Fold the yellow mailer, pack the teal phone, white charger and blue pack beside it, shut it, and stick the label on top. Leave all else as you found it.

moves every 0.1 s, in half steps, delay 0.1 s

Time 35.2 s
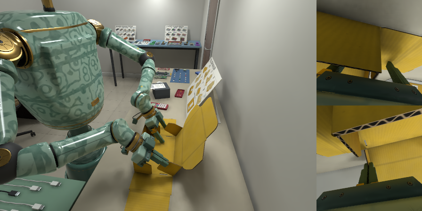C531 R508625355580559489513500599002e413574313 L507641413550586492515500599105e485564483

R476530505
R476532505501500507507
R478532505
R479532504501500507507
R488526503
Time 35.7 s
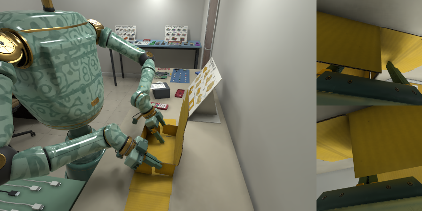C531 R503629356581557489514500599003e408578313 L507641413550586492515500599105e484564483

hold
R497514503
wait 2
R497514503502500505490 L500512504500498500478
L500512504501496498460
L499512502501498498470
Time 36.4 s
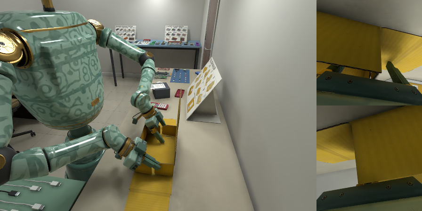C531 R502630356581558489514500599002e407578313 L508641413550586492515500599090e485564483

R503500499500500500500 L503500499501500498500
L503500499500500500506
hold
R500502500 L502500501
hold
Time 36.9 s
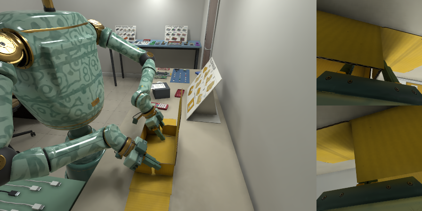C531 R502630356581558489514500599002e407578313 L508641413549587493515500599067e485564483

L500500500499500497475
R500504500 L500502500500500496500
R498506499 L499506502500500496460
R498508499 L497508501500500496477
L497508503501500494500
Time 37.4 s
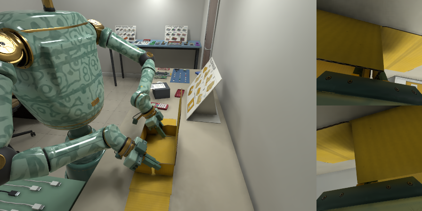C531 R502630355581558489514500599002e407578313 L508640413551586492515500599024e484565483

L497508501500500496481
hold
hold
hold
R499506502500502500510
R500504504
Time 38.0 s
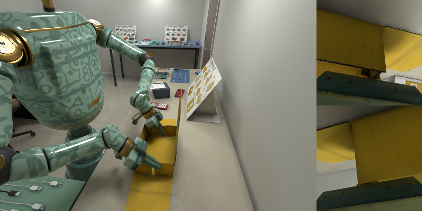C531 R502630355581557489513500599002e407578313 L508640413552585493514500599002e484565483

R497488507501500507500
R484452506504500520500
R470430489507500527500
R456454456513498525500 L498510505500500496500
R446486430514498517500e450430440
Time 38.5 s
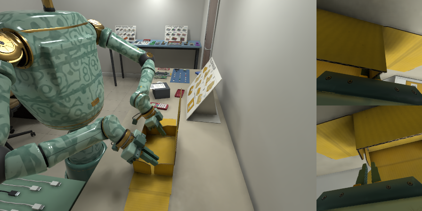C531 R498621355573567491514499599012e407573309 L508640413552585492514500599002e484565483

R434508427508500510503
R427520434502500505495
R424526440498500504500
R422530441498500504491
R421532442497500503500
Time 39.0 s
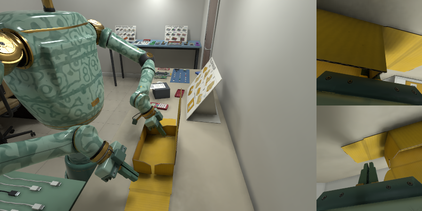C531 R478624335566575495514494599000e386556296 L508640413552585492514500599002e484565483

R434526453
R465514475
R490504493
hold
hold
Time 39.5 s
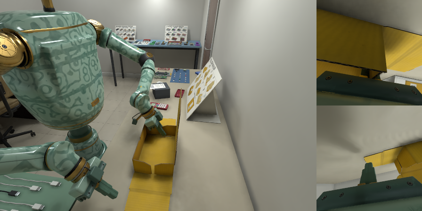C531 R467629327566575494514496599000e380550294 L508640413552585493514500599002e484565483

hold
hold
R502500501
R504500502
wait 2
R497498501499500502500 L500510504493500497500
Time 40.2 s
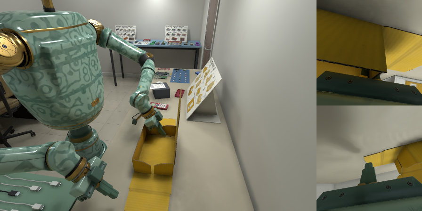C531 R467629327566575494514496599000e380551294 L508640413552585493514500599002e484565483

R496500500500500500500 L500508504486500498500
R499520497499500493500 L500508504483500499500
R508540497498502486500 L500508504483500499500
R535540496500502485500
R555528494502500486500
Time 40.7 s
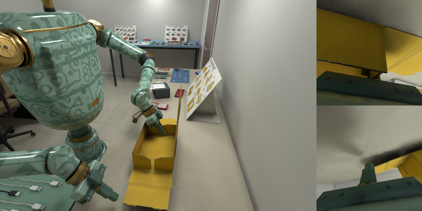C531 R468633327569572493514496599000e380554296 L508640413551584483514512598002e484566489

R542508504506500492500 L499508502506502496500
R515488516513500499500 L500508500513502495500
R506460531522500501500 L500508500516500494500
R507440543528498502510e502462486 L500508500516500494500e498498471
R508440550532498501500e506464487
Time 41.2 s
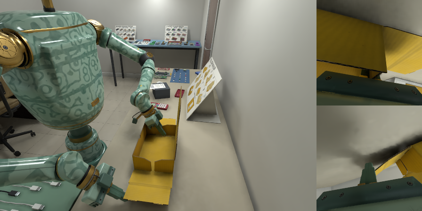C531 R476633330573568500514485598000e383558297 L508640413552585489514505599002e484566486

R513450554533498504516 L500508500503502497500
R528454550532496508500
R546452543526494511515
R563460540515494511500
R573474537507496508516
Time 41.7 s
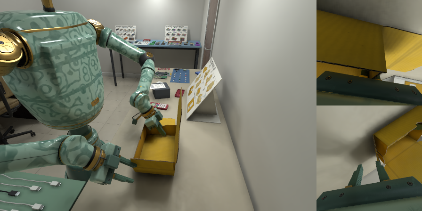C531 R483618343568570522513459590040e392552295 L508640413552585492512502599003e484565484

R572490545
R567504552502498501505
R552524550
R537540545497500501500
R527548536490502502500
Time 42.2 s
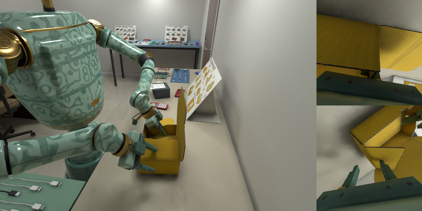C531 R498618354565571525512457590060e405559300 L508640413553585493511501599003e484565483

R521548527481502503496e540536533
R513540515475500502500
R507530503472500503500
R501526498472502505497 L499508502499504497500
R501526498472502505494
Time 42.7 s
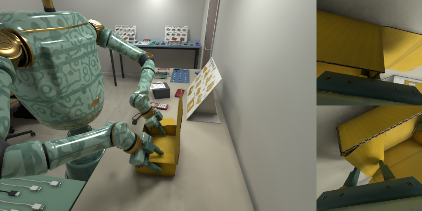C531 R503629360564576513513473596056e415567308 L508640413553585494513500599002e484565483

R500528496469500506500
R500528491466500507490
R498518486479500504500
R498506484491500500485
R497502481
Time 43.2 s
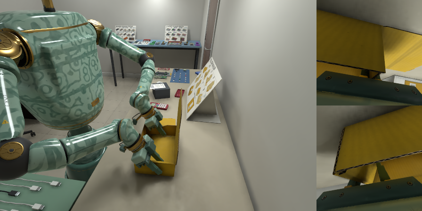C531 R503635358561579493514499599040e419572314 L508640413553585493513500599002e484565483

R497500481497502501490
R500498480497502501490
R502502486497502501490
R503514488
R501526492496502500493
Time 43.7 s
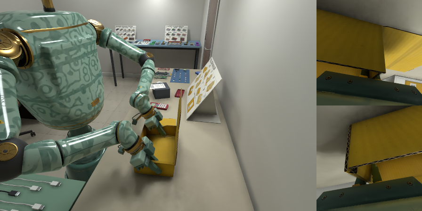C531 R503635356561579493513498599013e418571312 L508640413553585493514500599002e484565483

R501530492497502503494
R501530494498502504495
R500528496499502502495
R501526494499504502495
hold
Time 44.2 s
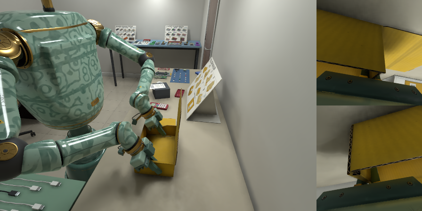C531 R503635356562578493513500599009e418571313 L508640413553585493513500599002e484565483

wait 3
R501526494499504502510
R501528494499504502504
hold
hold
R505514498
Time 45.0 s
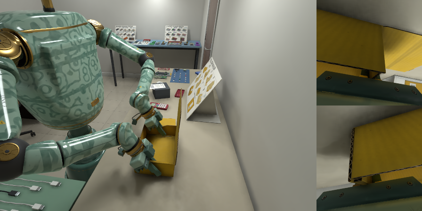C531 R502637355560580492513500599013e418572313 L508640413553585493513500599002e484565483

hold
hold
R505514498499500497487 L499508502499502497518
hold
R506512496
hold
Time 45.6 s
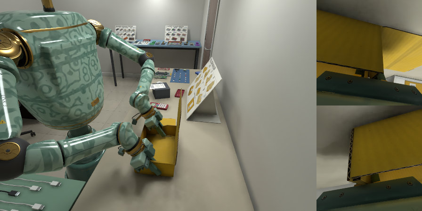C531 R502637356559580492513500599009e419571313 L508640413552585493513500599020e484565483

L497486501
L492452503500500500500
R504512495500502496500 L493422501501500503500e518460515
L491414500e521452512
L488434523497500503500
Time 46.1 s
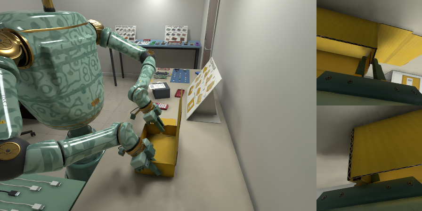C531 R502637356559580492513500599009e418571313 L506631414552585492514500599020e486561486

L482470560489500504500
L471500584489498500493
L457516586495498491500
L447524579499500487495
L444526576502500486500e470526557
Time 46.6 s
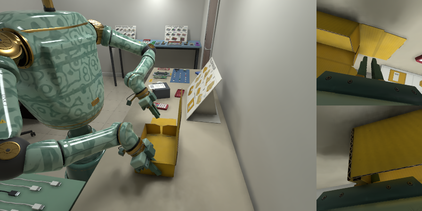C531 R502637356559580492513500599009e418571313 L499623429553584487514506599013e485558504

R504512495502502495500 L443526577502498486493e468526551
R504512495510502493500e492498494 L442526575502498486500e462530551
R502512495516502494500 L457534557501498483500e458540540
R502512495519502493500 L486546527499498482500e460548517
R504512495514502493500 L519548502498500484500
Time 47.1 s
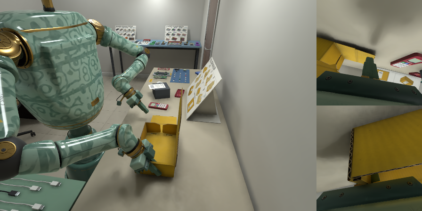C531 R502637355560580497514493599009e418570311 L484631449565575488514504599000e476566518

R503512497 L550536492496500485500
R503512499497502497500 L551518488493500490500e499502497
R504512500490500498500 L525500483491500500500e495500506
R504514502486500498500 L503474473484500506500e500492511
R504514502483500499500 L498446462474502508500e507482514
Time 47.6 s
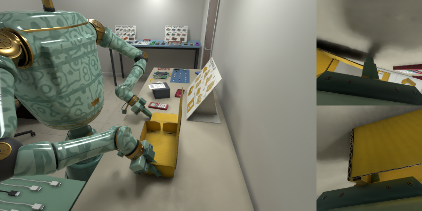C531 R502637355560580499514491599009e417569311 L492638448572568485513507599000e473571518

R504512502486500498500 L497438453469502510510e510478511
L496448446468502512500e512482503
L506454443472504514515e517476497
L525450443475506517500e525460498
L543454445484506517515e531454490
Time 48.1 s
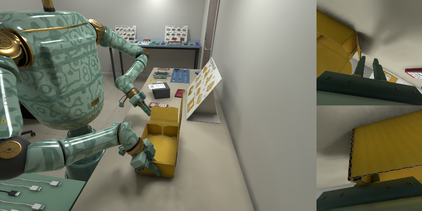C531 R502637355559580491515500599009e419571313 L491624435565569467513534593025e475566520

L555466446492506512500e534460474
L559482441497504507515e532474458
L554498434e527490444
L542514436500500500506
L529532445500500500500
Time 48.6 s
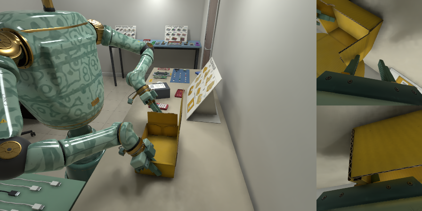C531 R502637355559580491515501599009e419571313 L504618420556572459512542590054e484558511

L519544454506500501500
L516548465514500498500
L511544476521500496496
L504534491526500496500e504504447
L503528499528500497495e506498452
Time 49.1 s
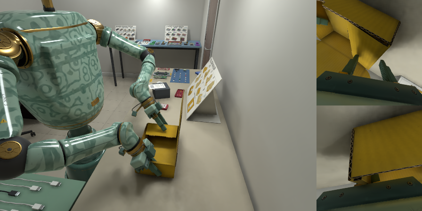C531 R503637355559580490515501599009e419571313 L509628408557574465513533593058e485563495

L504524502528500497500
L505526504530498496497
L504530506535498496500
L502524510529500498489
R502512501 L502512514
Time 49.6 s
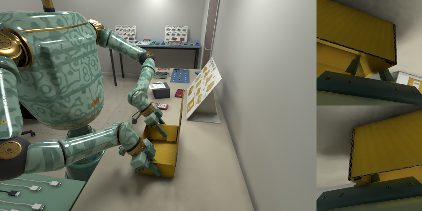C531 R503637355559580491515501599009e419571313 L510635409560579487514506599051e485564482

L503504519504500500485
L503500517
L506500516500498500490e504492511
L507498514500498500486
L505508509
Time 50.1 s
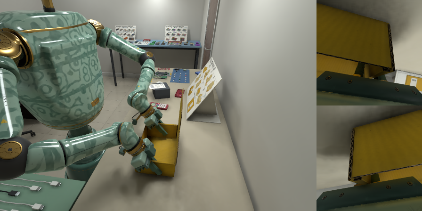C531 R503637356559580492514500599009e419571313 L510636412560579490514501599019e485564483

L505522504
L504528506504498500493
L504526506504498500492
L503526503504498502495
L503524503501498503495
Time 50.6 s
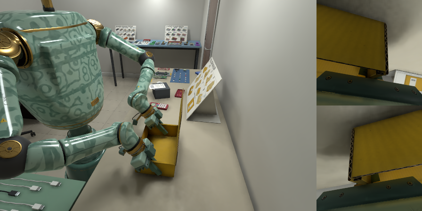C531 R503637356559580492514500599009e419571313 L510637412561579491514500599009e485564483

L503524503501498503495
hold
hold
L503524503501498503510
L503524503501498503504
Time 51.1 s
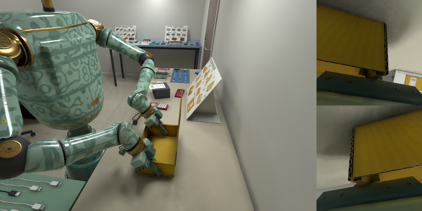C531 R503637356559580492514500599009e419571313 L510637412561579491515500599009e485564482

hold
hold
hold
hold
L504516500
hold
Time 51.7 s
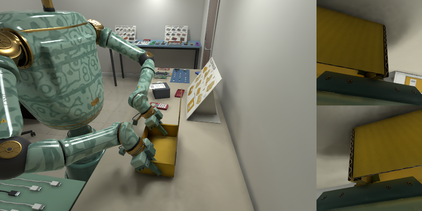C531 R503637356559580492514500599009e419571313 L510638413559580492514500599013e485564482

hold
R506502496500502496521 L515504500498502495517
R508488497499502497526 L520488500498504495522
R500456500500502500500 L508456501501504498500e514472513
R482424505501502503505 L485424504500502504505e519458517
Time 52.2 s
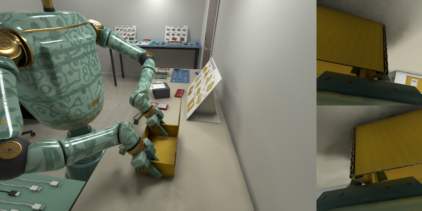C531 R503636355559580491515500599035e419571313 L512637413559580491515500599035e485563483

R471412507501500507500 L471412507499500506500e518456519
R473418506501500507500 L471416511499498506503e516456518
R483450503502500505500 L482440545499492506500
L494464583500484504503
L497474599500480504500
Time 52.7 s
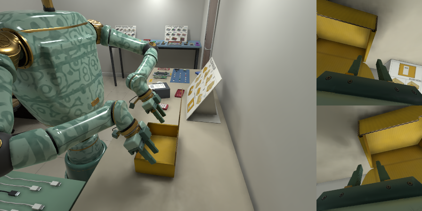C531 R498617356555583491516500599040e419563308 L506617418555583492514501599043e490552491

L498476602498480504504
L498476602498480504500e485472587
L496476601498480504503e480468588
R500500500 L495476603500480504500
L497476604500480504503
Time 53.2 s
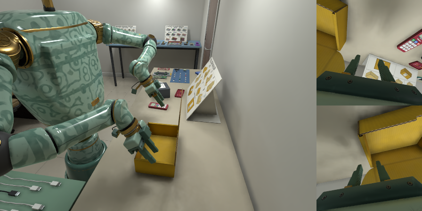C531 R498617356555583491516499599040e419563308 L506611445552585500496502600053e486546514

L497478604498480504500
L495482603498480504503
L493490604498480504500
L491500603498480504503
L488508604500480504500
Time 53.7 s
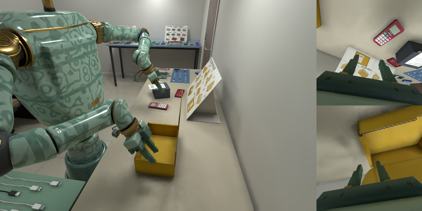C531 R498617356555583491516499599040e419563308 L504606473548587508478503597059e473540539

L489512602500480504503
L489514602498480504500
L489514602498480504503
L487512602498482504500
L487512602498482504504
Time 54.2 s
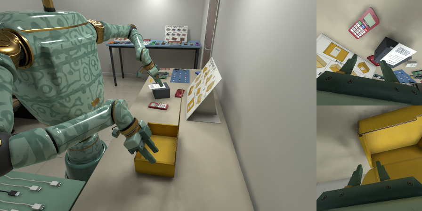C531 R498617356555583492516499599040e419563308 L501609502542589515460503592068e451535556

L489512602500480504500
L489512602500480504503
L487514602498482504500
L487512602498482504503e443486514
L487512602498480504500e451492511
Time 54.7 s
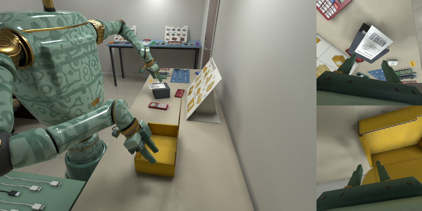C531 R498617356555583491516500599040e419563308 L498613530536591521444503583075e433529563

L490514601499480502503e460492506
L492520600501480503500e479494504
L496532597500480504503e496500500
L508544589498482504500
L514554576498484504500
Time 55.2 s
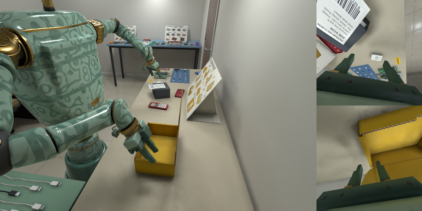C531 R498617356555583491516500599040e419563308 L496618558529592526430502571084e424527564

L509534544499490502500
L502510514502496501500
hold
L499498497
hold
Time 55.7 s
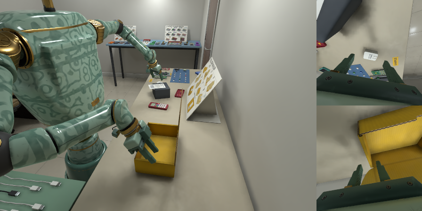C531 R498617356555583491516500599040e419563308 L498626569525593528424500565084e430529563

hold
L514524526
L526550549
L523560541500502500500
L511554520
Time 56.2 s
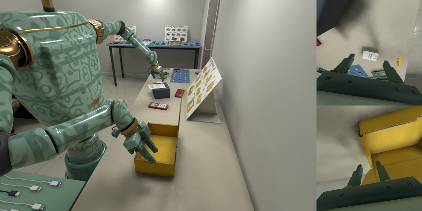C531 R498617356555583491516500599040e419563308 L501631574525593528424500565084e435531562

L503536508
L499520502500500500500
L500508500
hold
L498500499
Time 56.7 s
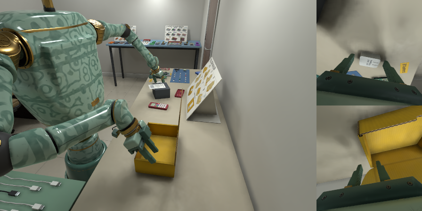C531 R498617356555583491516500599040e419563308 L502640577525593528424500566084e441535560

L498500499500500500462
hold
hold
hold
L500498500
L500494500500500500491
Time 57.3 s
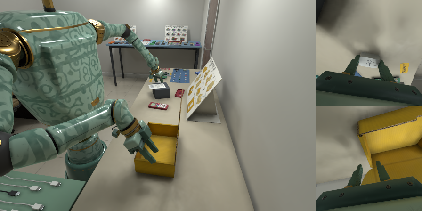C531 R498617356555583491516500599040e419563308 L502640577525593528424500566053e441535560

L500486500
L500456500
L498430499
L498448499
hold
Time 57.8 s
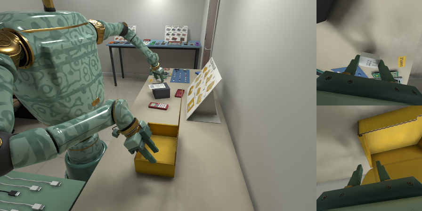C531 R498617356555583491516500599040e419563308 L502632577525593528424500566053e436531562

hold
L500500500
hold
hold
hold
